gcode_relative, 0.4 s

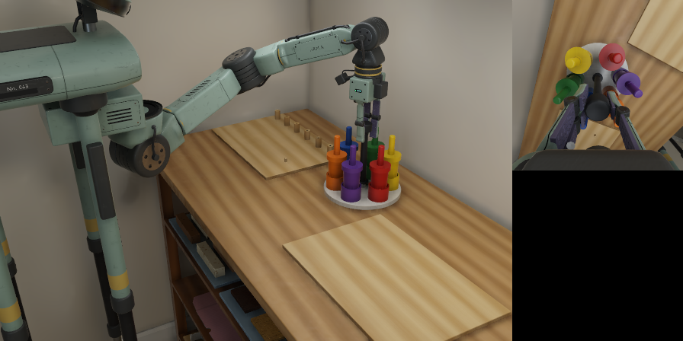R 752 -183 170, 0 0 -100, -91 -42 0, 31. Base. Camera -53 -1269 747, 37 81 -45, 90 -43 -3

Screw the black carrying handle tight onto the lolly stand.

G91 G1 X-0.4 Y-0.4 Z0.8 A0.5 B0.0 C-47.5 S15.2
